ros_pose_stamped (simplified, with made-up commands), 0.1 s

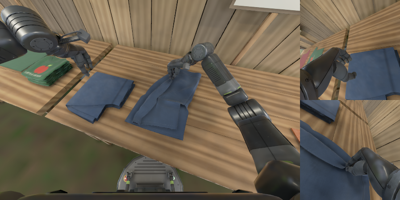R 613 -135 829, 0 0 -100, 61 79 0, 0, tips 14 40 125, 21 49 125, 4 49 125, -12 47 121, -28 49 109. L 522 284 962, 0 0 -100, -98 -18 0, 42, tips 15 -18 124, 21 -75 125, 4 -75 125, -12 -75 122, -28 -78 109. Base. Head 0 47. Camera 146 1 1263, 56 0 -83, 0 -100 0
right_pose: {position: {x: 0.6130, y: -0.1347, z: 0.8289}, orientation: {x: -0.321, y: -0.947, z: -0.001, w: 0.000}}
right_gripper: {position: 0.0000}
right_thumb: {thumb_x: 0.0138, thumb_y: 0.0397, thumb_z: 0.1252}
right_index: {index_x: 0.0212, index_y: 0.0493, index_z: 0.1253}
right_middle: {middle_x: 0.0044, middle_y: 0.0495, middle_z: 0.1253}
right_ring: {ring_x: -0.0124, ring_y: 0.0467, ring_z: 0.1213}
right_little: {little_x: -0.0277, little_y: 0.0494, little_z: 0.1094}
left_pose: {position: {x: 0.5217, y: 0.2842, z: 0.9624}, orientation: {x: 0.767, y: -0.641, z: 0.001, w: 0.002}}
left_gripper: {position: 0.0420}
left_thumb: {thumb_x: 0.0149, thumb_y: -0.0182, thumb_z: 0.1244}
left_index: {index_x: 0.0209, index_y: -0.0754, index_z: 0.1250}
left_middle: {middle_x: 0.0041, middle_y: -0.0752, middle_z: 0.1250}
left_ring: {ring_x: -0.0124, ring_y: -0.0755, ring_z: 0.1218}
left_little: {little_x: -0.0277, little_y: -0.0777, little_z: 0.1093}
base: {forward: 0.0000, left: 0.0000, turn_left: 0.000}
head: {pan: -0.001, tilt: 0.822}

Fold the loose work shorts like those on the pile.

right_pose: {position: {x: 0.6138, y: -0.1333, z: 0.8318}, orientation: {x: -0.325, y: -0.946, z: 0.005, w: 0.003}}
right_gripper: {position: 0.0005}
right_thumb: {thumb_x: 0.0205, thumb_y: 0.0825, thumb_z: 0.1008}
right_index: {index_x: 0.0183, index_y: 0.0252, index_z: 0.1132}
right_middle: {middle_x: 0.0050, middle_y: 0.0377, middle_z: 0.1184}
right_ring: {ring_x: -0.0123, ring_y: 0.0464, ring_z: 0.1211}
right_little: {little_x: -0.0276, little_y: 0.0493, little_z: 0.1094}
left_pose: {position: {x: 0.5218, y: 0.2843, z: 0.9622}, orientation: {x: 0.767, y: -0.641, z: 0.000, w: 0.002}}
left_gripper: {position: 0.0422}
left_thumb: {thumb_x: 0.0147, thumb_y: -0.0184, thumb_z: 0.1244}
left_index: {index_x: 0.0207, index_y: -0.0761, index_z: 0.1252}
left_middle: {middle_x: 0.0040, middle_y: -0.0758, middle_z: 0.1251}
left_ring: {ring_x: -0.0123, ring_y: -0.0755, ring_z: 0.1218}
left_little: {little_x: -0.0276, little_y: -0.0777, little_z: 0.1093}
base: {forward: -0.0001, left: 0.0000, turn_left: 0.000}
head: {pan: 0.001, tilt: 0.821}
